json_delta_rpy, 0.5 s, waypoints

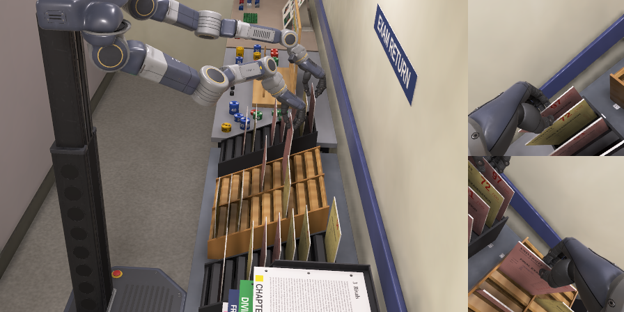R 615 121 1061, -1 -12 -99, 99 13 -2, 0, tips 15 38 124, 21 52 125, 4 51 124, -13 49 122, -28 49 109. L 705 387 1060, 0 0 -100, -99 11 0, 14, tips 15 -32 125, 21 -62 126, 4 -61 125, -12 -62 121, -27 -64 109. Base. Camera 471 -1627 2014, -3 85 -53, 100 5 3

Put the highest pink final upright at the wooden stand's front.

{"right": {"position": {"x": -11.7, "y": -18.4, "z": -48.3}, "rotation": {"roll": 4.2, "pitch": -0.3, "yaw": 0.0}, "thumb": {"thumb_x": 0.1, "thumb_y": 8.9, "thumb_z": -2.9}, "index": {"index_x": -0.2, "index_y": -6.2, "index_z": -2.0}, "middle": {"middle_x": 0.1, "middle_y": -1.5, "middle_z": -0.8}, "ring": {"ring_x": 1.1, "ring_y": -2.1, "ring_z": -1.1}, "little": {"little_x": 0.1, "little_y": 0.0, "little_z": 0.0}}, "left": {"position": {"x": -0.7, "y": -0.8, "z": -8.3}, "rotation": {"roll": 0.0, "pitch": 0.0, "yaw": 0.5}, "grip": 0.00, "thumb": {"thumb_x": 0.1, "thumb_y": -10.3, "thumb_z": 0.1}, "index": {"index_x": 0.0, "index_y": 10.7, "index_z": 0.2}, "middle": {"middle_x": 0.0, "middle_y": 9.6, "middle_z": 0.1}, "ring": {"ring_x": 0.0, "ring_y": 9.6, "ring_z": 0.1}, "little": {"little_x": -0.2, "little_y": 11.2, "little_z": 0.1}}, "base": {"forward": 0.4, "left": 0.0, "turn_left": 0.0}}
